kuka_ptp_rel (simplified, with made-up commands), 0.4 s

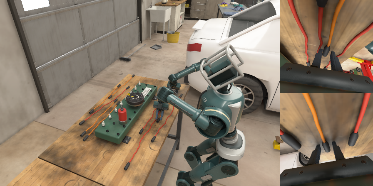R joints 109 63 -124 107 71 -92 -45, 428 -426 15, 0 -50 -87, 100 0 0, 36. L joints 109 -9 -123 79 112 -91 -13, 426 16 25, -1 50 -86, -100 -1 1, 26. Torso joints 338. Base. Camera 51 1151 990, 36 -77 -53, -91 -41 -2

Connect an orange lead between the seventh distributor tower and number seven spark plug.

R: PTP_REL {A1 -0.10, A2 -0.17, A3 -0.04, A4 -0.19, A5 0.03, A6 0.13, A7 0.01}
L: PTP_REL {A1 -0.44, A2 -0.14, A3 -0.20, A4 0.69, A5 -0.42, A6 0.31, A7 0.66}
L: GRIP(22.7)
